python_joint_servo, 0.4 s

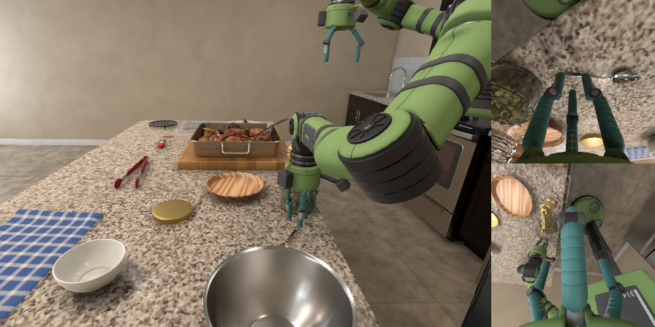R joints 107 15 -79 94 -72 104 -97, 413 1 404, 0 0 -100, 0 -100 0, 102. L joints 2 60 -29 125 50 -88 89, 316 289 42, 0 0 -100, -71 71 0, 32. Torso joints 920. Camera 17 795 403, 65 -67 -36, -72 -69 1
right.servo_j([1.875, 0.254, -1.380, 1.636, -1.250, 1.809, -1.693])
right.gripper.move(0.102)
left.servo_j([0.034, 1.042, -0.514, 2.175, 0.876, -1.530, 1.553])
left.gripper.move(0.032)
torso.move(0.920)

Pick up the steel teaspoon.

left.servo_j([0.021, 1.027, -0.524, 2.148, 0.851, -1.505, 1.553])
